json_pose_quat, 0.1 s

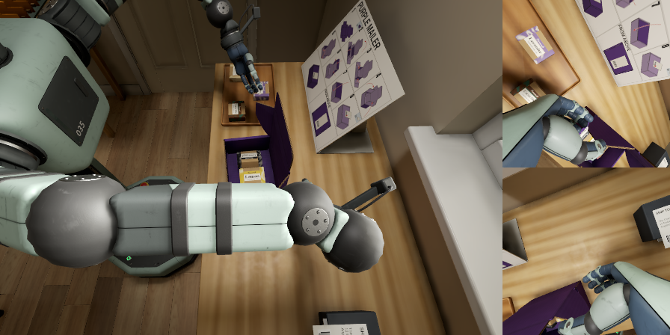R 620 -192 1018, -23 86 -46, 33 -38 -86, 62, tips 12 2 105, 18 77 106, 3 77 105, -10 78 102. L 523 165 983, 40 -90 -15, -17 -24 96, 30, tips 13 -19 104, 17 -61 105, 3 -63 105, -11 -63 102. Base. Camera 501 -372 1476, 0 48 -88, 100 -1 0
{"right": {"position": [0.620, -0.192, 1.018], "rotation": [0.518, -0.830, -0.205, 0.011], "gripper": 0.062, "thumb": [0.012, 0.002, 0.105], "index": [0.018, 0.077, 0.106], "middle": [0.003, 0.077, 0.105], "ring": [-0.010, 0.078, 0.102]}, "left": {"position": [0.523, 0.165, 0.983], "rotation": [0.615, 0.756, 0.060, 0.215], "gripper": 0.030, "thumb": [0.013, -0.019, 0.104], "index": [0.017, -0.061, 0.105], "middle": [0.003, -0.063, 0.105], "ring": [-0.011, -0.063, 0.102]}, "base": [0.000, 0.000, 0.000]}

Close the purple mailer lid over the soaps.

{"right": {"position": [0.624, -0.192, 1.021], "rotation": [0.468, -0.840, -0.274, -0.003], "gripper": 0.064, "thumb": [0.012, 0.001, 0.105], "index": [0.018, 0.078, 0.106]}, "left": {"position": [0.518, 0.167, 0.980], "rotation": [0.586, 0.762, 0.034, 0.273], "gripper": 0.032, "thumb": [0.012, -0.018, 0.104], "middle": [0.003, -0.063, 0.106], "ring": [-0.011, -0.062, 0.102]}}
